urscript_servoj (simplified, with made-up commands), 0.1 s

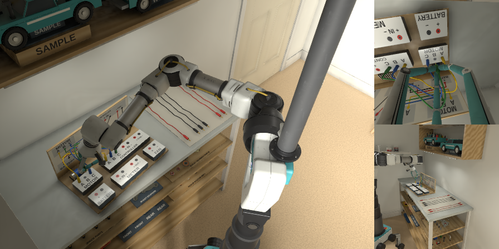R joints 89 30 -104 97 67 -72 51, 685 -102 932, 32 -6 -95, 88 39 27, 6, tips 0 -7 199, 10 6 199, -8 5 199. Torso joints 414. Base. Camera 180 654 2107, 9 -67 -73, -98 -17 4
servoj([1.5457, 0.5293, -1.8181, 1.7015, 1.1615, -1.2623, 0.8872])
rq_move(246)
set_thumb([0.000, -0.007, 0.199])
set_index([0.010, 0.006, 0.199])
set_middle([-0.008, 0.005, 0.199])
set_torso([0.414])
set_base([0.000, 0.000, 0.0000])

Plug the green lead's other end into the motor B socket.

servoj([1.4975, 0.5163, -1.8328, 1.6290, 1.1248, -1.2014, 0.8427])
rq_move(255)
set_thumb([0.000, 0.004, 0.194])
set_index([-0.007, -0.004, 0.191])
set_middle([0.007, -0.002, 0.193])
set_base([0.000, 0.000, -0.0001])
